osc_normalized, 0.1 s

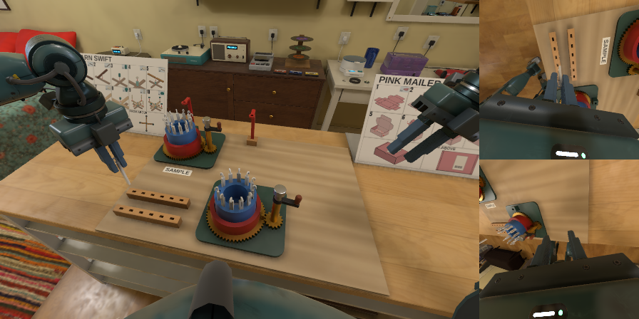R 385 -367 245, 5 38 -92, -24 -89 -38, 34. L 448 225 205, 0 0 -100, 77 -64 0, 9. Base. Head -6 43. Camera 112 -8 508, 73 -7 -68, -10 -100 0

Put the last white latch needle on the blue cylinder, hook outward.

[0.000, 0.000, 0.000, 0.000, 0.000, 0.000, 0.38, -0.015, -0.146, 0.056, -0.003, -0.008, -0.200, 1.00, 0.000, 0.000, 0.000, 0.000, 0.000]
